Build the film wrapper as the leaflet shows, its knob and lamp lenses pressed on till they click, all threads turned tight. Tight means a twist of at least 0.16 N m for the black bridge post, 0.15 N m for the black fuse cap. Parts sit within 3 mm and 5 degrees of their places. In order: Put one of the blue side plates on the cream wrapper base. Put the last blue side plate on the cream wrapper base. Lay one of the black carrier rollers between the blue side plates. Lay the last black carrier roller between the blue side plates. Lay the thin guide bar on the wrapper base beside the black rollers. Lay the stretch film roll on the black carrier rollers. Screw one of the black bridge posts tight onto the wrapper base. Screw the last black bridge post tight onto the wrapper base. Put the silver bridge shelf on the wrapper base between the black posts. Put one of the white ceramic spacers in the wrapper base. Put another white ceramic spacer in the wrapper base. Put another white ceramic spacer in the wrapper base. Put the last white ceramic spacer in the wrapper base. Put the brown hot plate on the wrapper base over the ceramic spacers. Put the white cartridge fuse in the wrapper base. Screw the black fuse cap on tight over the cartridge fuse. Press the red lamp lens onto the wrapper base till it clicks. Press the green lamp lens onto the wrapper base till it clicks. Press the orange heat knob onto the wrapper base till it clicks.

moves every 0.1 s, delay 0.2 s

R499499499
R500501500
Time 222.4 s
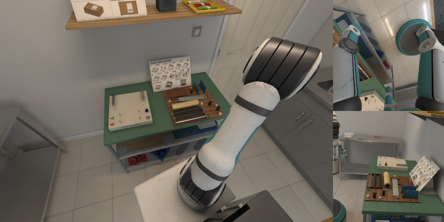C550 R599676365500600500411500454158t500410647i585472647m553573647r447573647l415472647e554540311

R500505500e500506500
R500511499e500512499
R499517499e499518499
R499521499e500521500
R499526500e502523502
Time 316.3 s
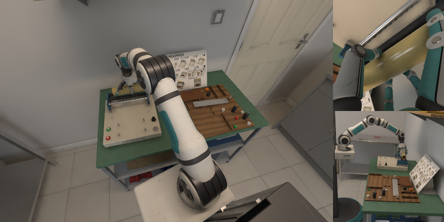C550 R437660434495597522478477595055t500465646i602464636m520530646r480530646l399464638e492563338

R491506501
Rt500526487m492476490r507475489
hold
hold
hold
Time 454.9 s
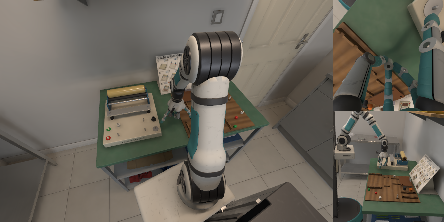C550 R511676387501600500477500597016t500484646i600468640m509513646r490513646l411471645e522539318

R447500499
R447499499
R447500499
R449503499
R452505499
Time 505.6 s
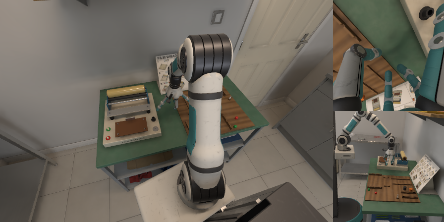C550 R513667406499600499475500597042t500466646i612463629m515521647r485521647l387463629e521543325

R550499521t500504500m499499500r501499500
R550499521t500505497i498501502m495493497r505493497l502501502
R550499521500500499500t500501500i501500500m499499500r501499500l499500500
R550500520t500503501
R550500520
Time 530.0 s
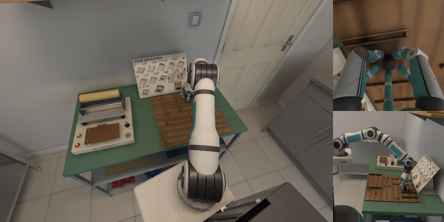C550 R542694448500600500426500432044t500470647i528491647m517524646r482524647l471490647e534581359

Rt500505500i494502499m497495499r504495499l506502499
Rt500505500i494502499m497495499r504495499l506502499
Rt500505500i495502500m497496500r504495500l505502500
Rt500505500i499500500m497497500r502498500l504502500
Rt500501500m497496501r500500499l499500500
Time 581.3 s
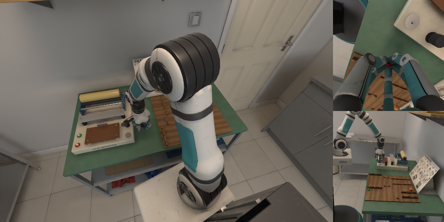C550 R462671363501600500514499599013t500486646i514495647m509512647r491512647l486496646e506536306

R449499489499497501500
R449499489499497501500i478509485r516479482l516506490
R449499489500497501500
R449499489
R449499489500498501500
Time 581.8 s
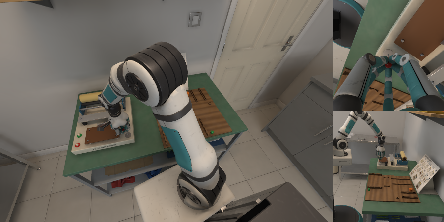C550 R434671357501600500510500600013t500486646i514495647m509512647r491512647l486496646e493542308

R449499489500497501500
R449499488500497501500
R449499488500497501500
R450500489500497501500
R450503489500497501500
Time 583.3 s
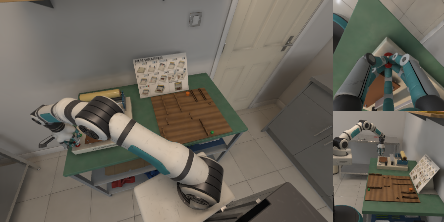C550 R368681343500600500498500600013t500486646i514495647m508512647r491512647l486495646e455577308

hold
R502498500t499516491r517478482
R503498501t499516491
Rt499516490m487482486r517478481
Rt499516490l514506492
Rt499516490
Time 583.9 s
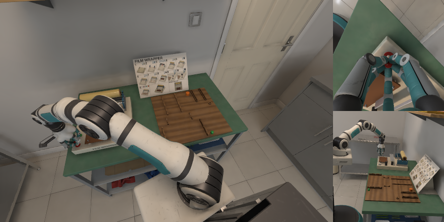C550 R368681343500600500498500600013t500486646i514495647m508512647r491512647l486495646e455577309

Rt499516490
R501499499t499516490
R501500499t498516490l515505491
R501502499t498516490
R500502499t498516490
R500502499t498516490
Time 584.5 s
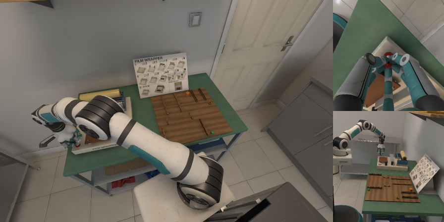C550 R368681343500600500498500600013t500486646i514495647m508512647r491512647l486495647e455577309

R501503499t498516490m487483487
R502504499t498516490
R502504500t498516490
R501504500t498516490
R501504500t498516490
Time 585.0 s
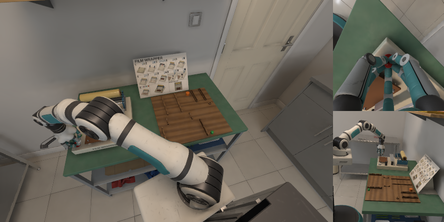C550 R368684343500600500498500600013t500486646i514495647m508512647r491512647l486495647e455578309

R501503499t498516490
R502503499t498516490
R502503499t498516490
Rt498516490
Rt498516490
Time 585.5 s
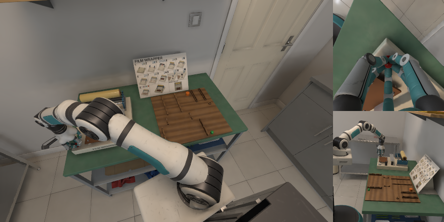C550 R367685343500600500498500600013t500486646i514495647m508512647r491512647l486495647e454579309

R501499500t498516490
Rt498516490
Rt498517490r517478480
Rt498517490
Rt498517490
Rt498517490
R502500499t498517490i478508485
R502503499t498517490
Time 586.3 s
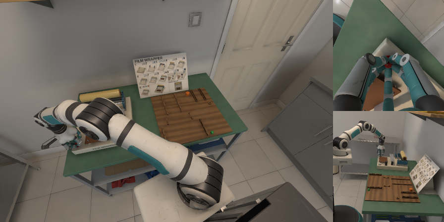C550 R368685343500600500498500600013t500486646i514495647m508512647r491511647l486495647e454579309

R502506499t498517490
R502507499t498517489
R502508499t498517489l515506491
Rt498517490r518478481
R502508500t498517490m488482487
Rt498517490
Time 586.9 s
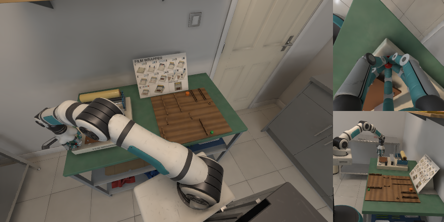C550 R367686343499600500498500600013t500486646i513495647m508512647r491512647l486495647e453580309

R502509499t500515491i479508486m487481485r515480485l520506486
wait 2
R501500500t500509495i487505492m492488492r510488492l512504493
Rt500502499i498501499m499498499r502498499l502501499
R502501500t500499500i501500500m500501500r500501500l499500500
R502501499i501500500m501501500
Rt500500499r500500499
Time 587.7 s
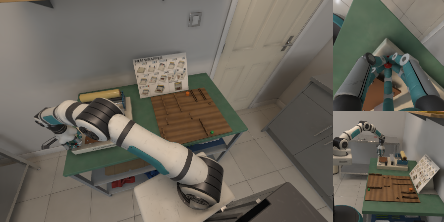C550 R367686343500600500498500600015t500485647i514494647m508513647r490512648l484495647e454580309

Rt500499500i501500500m501501500r500501500l499500500
Rt500496500i504499500m502503500r498503500l496499500
Rt500492500i509498499m505506499r496507499l492497500
hold
Rt500496500i504499500m503503500r498504499l497499500
Rr500501500
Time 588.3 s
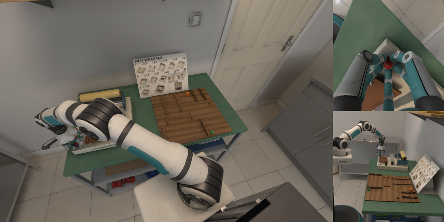C550 R368686343500600500498500600027t500478646i520493646m512517646r487517647l479493646e454580309

Rt500501500
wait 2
R503486500
R508475500t500499500i501500500r499500500l499500500
R522472502500499500500
R537479504500498500500
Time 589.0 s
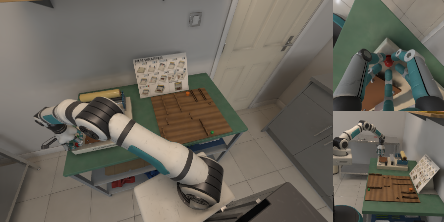C550 R368683343500600500498500600031t500477646i522492646m514520647r486519647l477493646e455579309

R548486507500497500500
R553493507500497500500
R554497506500497499500
R554498506500497499500
R555498507500497499500
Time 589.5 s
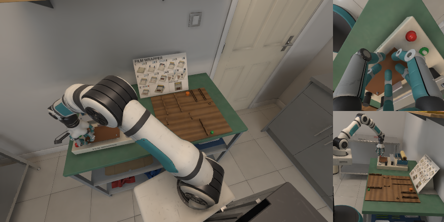C550 R390675346499600500493500600032t500476646i523492647m514520647r485519647l477493646e467560308

R555499507500497500500
R555499507500497500500
R555499506500497499500
R554499506500497499500
R554499507500496499500
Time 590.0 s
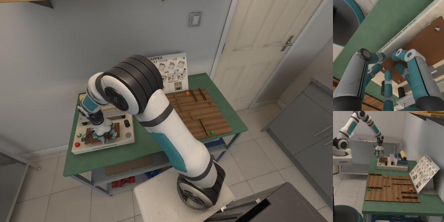C550 R418675350499600500488500599032t500476646i523492647m514519647r485519647l477493646e483547308

R554498507
R555498507500497500500
R555499506500497500500
R555499506500497499500
R554499506500497499500
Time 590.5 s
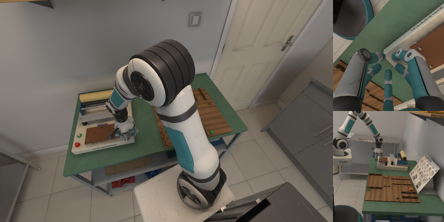C550 R447675354499600500481500598032t500476646i523492647m514519647r485519647l477493646e497539306

R554499507500497499500
R554499507500497499500
R554499507501496499500
R555499507501496500500
R555499507500497500500
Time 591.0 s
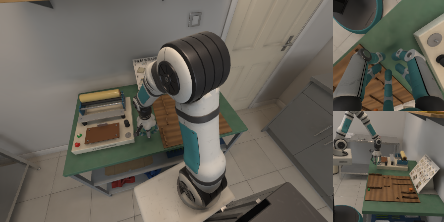C550 R475675357500600500476500597032t500476646i523492647m514519647r485519647l477493646e510535304

R555499507500497499500
R554499507500497499500
R554499507500497499500
R554499507500497499500
R555500507501497499500
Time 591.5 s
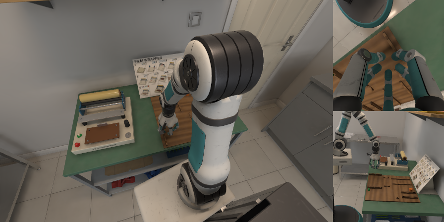C550 R504675361499600500470500595032t500476646i523492647m514519647r485519647l477493646e520532301

R555500508501497499500
R554499508500497499500
R554499508500497499500
R554499507500497499500
R555500507500497498500
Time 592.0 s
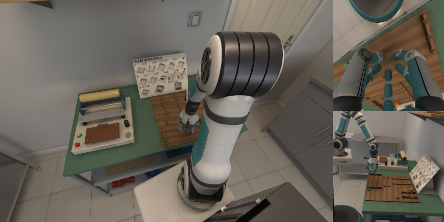C550 R532675365499600500464500593032t500476646i523492647m514519647r485519647l477493646e528532302

R554503508500497498500
R553508508500497499500
R550514507500497499500
R546519507500497499500
R537520506500497499500
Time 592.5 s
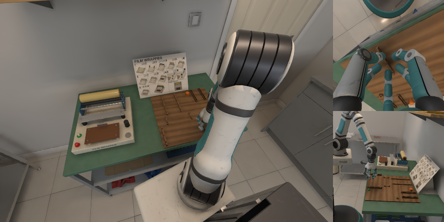C550 R560677368499600500459500591032t500476646i523492647m514519647r485519647l477493646e537535308

R526517504
R513510502
hold
hold
R500499499
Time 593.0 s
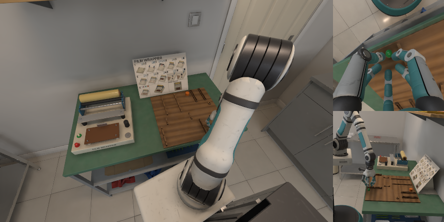C550 R574685370500600500456500590032t500476646i523492647m514519647r485519647l477493646e546541317

R500501499
R499507500
R498514500
R499518500
R500519499
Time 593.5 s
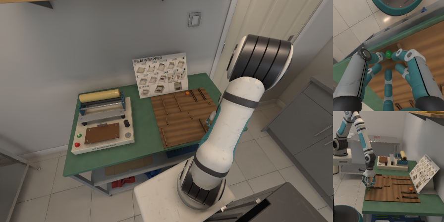C550 R574687371500600500456500590032t500476646i523492647m514519647r485519647l477493646e547541318

R500518499
R499515499
R499509499
R499503499
Ri505500502
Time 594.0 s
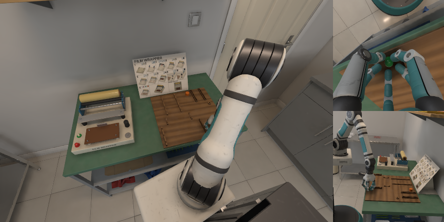C550 R574696371500600500456500590032t500476646i519492645m514519647r485519647l477493646e550546325

Rt500501500i504501502m499498500r501499500l501500500
Rt500504500i500502502m497496500r503496500l504501500
Rm497496500
Rt500504500i499502501m497495500r503496500l504501500
Rt500504500i498503501m497495500r503496500l504501500
Rt500504500i498503501m497495500r503496500l504501500
Rt500504500i497503500m496495499r504496499l505502500
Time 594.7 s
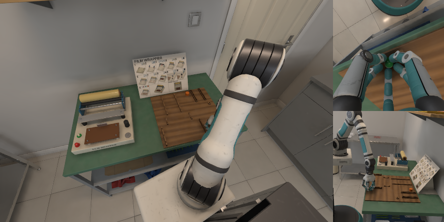C550 R574697371500600500456500590023t500480646i517493646m511515647r488516647l480494646e551546325

Rt500505500i496503500m497497499r504496499l505502500
Rt500499500i500501500m499499499r501500500l503501500
Rt500505497i492504496m494492495r505493496l507502496
Rt500511493i485506490m489485489r510486490l515505490
Rt500516491i479508486m486481485r513482486l520507486
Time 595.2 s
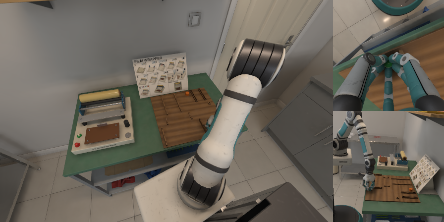C550 R574697371500600500456500590016t500483647i515494647m509512647r491513647l484495648e551546325

Rt500515492
Rt500514492i481507487
Rl519506488
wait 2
R500487500
R500472500
R500461499
R497459498500501500500
R484462498500502500500
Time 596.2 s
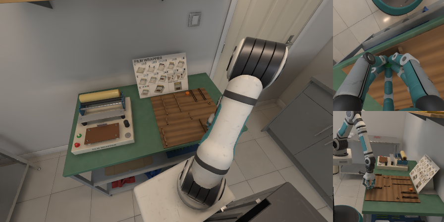C550 R574691371500600500456500590012t500485646i513494646m508511647r492511646l486495646e548543321

R469469498500503500500
R455483497500503500500
R448494497500503501500
R445499497500503501500
R445500497500503501500
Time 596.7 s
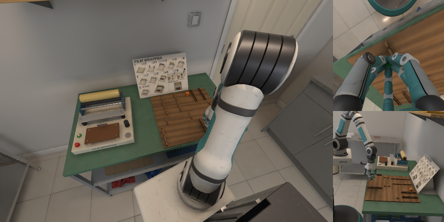C550 R562674370501600500460500592012t500485646i513494646m508511647r492511646l486495646e538535308

R444500497500503501500
R445500497500503501500
R445500496500503501500
R445500497500503501500
R444500497500503501500
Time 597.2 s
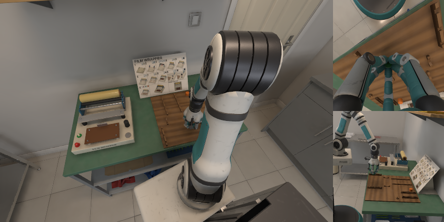C550 R533674368501600500465500594012t500485646i513494646m508511647r492511646l486495646e529533304

R444500497500503501500
R445500497500503501500
R445500497500503501500
R445500497500503501500
R445500497500503501500
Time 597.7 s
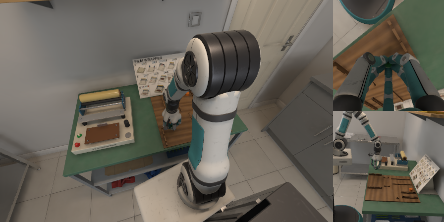C550 R503674367501600501470500596012t500485646i513494646m508511647r492511646l486495646e520533304

R445501497500503501500
R445500498500503502500m488483487l519505488
R445500498500503502500
R445500497500503501500
R445500497500503501500
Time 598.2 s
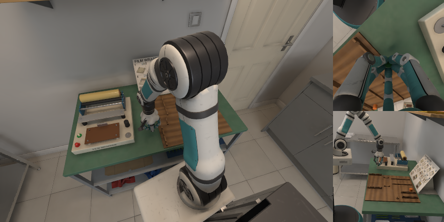C550 R474674365501600501476500597012t500485646i513494646m508511647r492511646l486495646e510536307

R445500497499503501500
R445499498500503501500
R446499497500503501500
R446499497500503501500
R446499497500503501500
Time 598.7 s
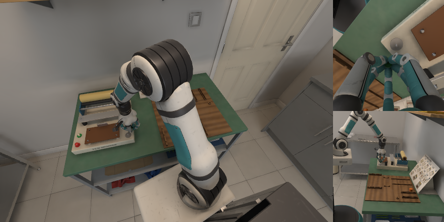C550 R444675364501600500482500598012t500485646i513494646m508511647r492511646l486495646e496542311

R446500497500503501500
R446500496500503501500
R446499496500503501500
R446498497500503501500
R446499497500503501500
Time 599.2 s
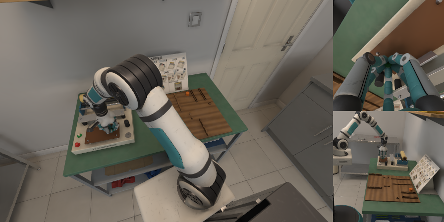C550 R415675362501600500487500599012t500485646i513494646m508511647r492511646l486495646e481551314

R446499497500503501500
R446499496500502501500
R447499497500502501500
R452501497500503501500
R456502497501503501500
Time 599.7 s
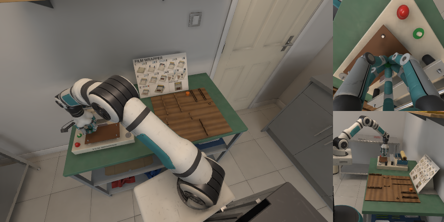C550 R385675360501600500492500600012t500485646i513494646m508511647r492511646l486495646e465567315

R467508498501502501500
R481517498500502501500
R493517500
R498508500
hold
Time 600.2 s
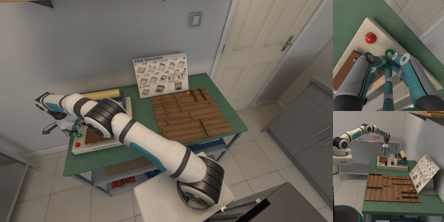C550 R365679359501600500497500600012t500485646i513494646m508511647r492511646l486495646e453588316

Ri480506487l519506487
hold
R502499500
R503501500
R503503499
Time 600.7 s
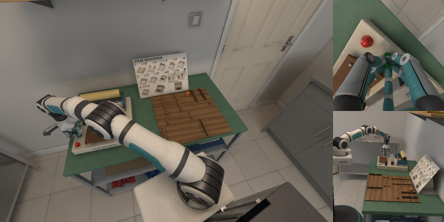C550 R364681359500600500497500600012t500485646i513494646m508511647r492511646l486495646e452591316

R502503499
R501503499
R501504500
R502504500
R502503500
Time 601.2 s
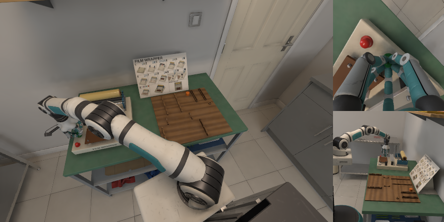C550 R364683359500600500497500600012t500485646i513494646m508511647r492511646l486495646e452591316

R501503499
R501503499
R502503499
hold
hold
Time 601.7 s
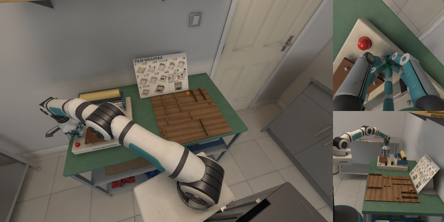C550 R364685359500600500497500600012t500485646i513494646m508511647r492511646l486495646e452592317

hold
R502505500
R502507500
R502508499
R502509499
hold
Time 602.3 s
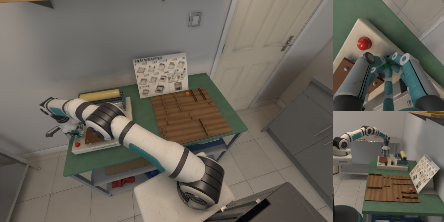C550 R363686360500600500497500600012t500485646i513494646m508511646r492511646l486495646e451593317

R502509499
hold
R502510500i481508487m487483486l519506488
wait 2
R501501500t500510495i487506492m491488491r509488491l514504492
R502502499t500503499i496502498m497496498r503496498l504501498
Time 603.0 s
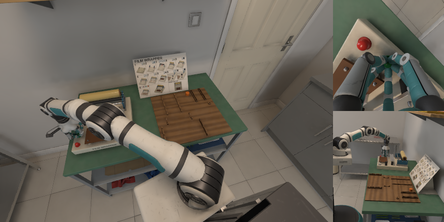C550 R363686360500600500497500600012t500484646i513494646m508510646r492511646l485495646e451593317

Rt500499500i500499500m501500500r500501500l499500500
Ri501500500m501500500
Rt500499499m500500499r500500499
Ri501500500m500501500r500501500l500500499
Rt500497500i503499500m502503500r498503500l497499500
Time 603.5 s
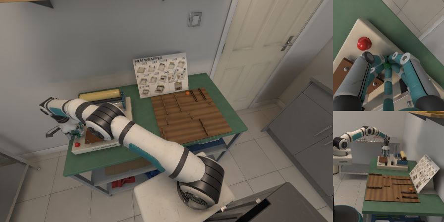C550 R364686359500600500497500600016t500482646i514493646m509512646r491513646l483495646e451593317

Rt500493500i508498500m505508500r495507500l493498500
Rt500493501i509499500m506508500r495507500l492497501
Rt500497500i505500500m504505500r497504500l496499500
Rm501502500l500500501
Rt500501500
Rl501500500
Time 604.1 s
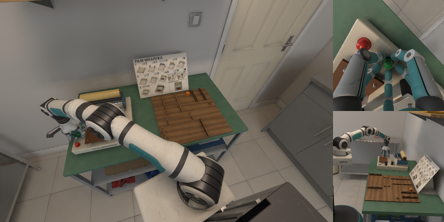C550 R364687359500600500497500600032t500475646i522492646m514519646r486519646l476492646e452593317

hold
Rm500499500
hold
R502496500
R502486500
R505474501t500498500i502500500m501502500r499502500l498499500
R512465505t500494500i506498500m503505500r497505500l494498500
R522463511500501500500t500493500m504506500r496505500l494498500
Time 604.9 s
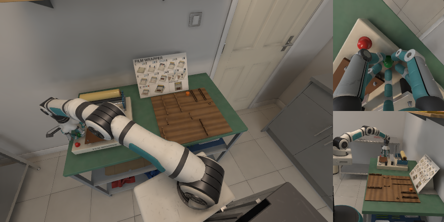C550 R364685359500600500497500600031t500476646i522492646m514519646r486519646l478493646e452591316

R531465517
R538470520500501500500t500498500
R543480523
R546490525l499500500
R547497526500501499500
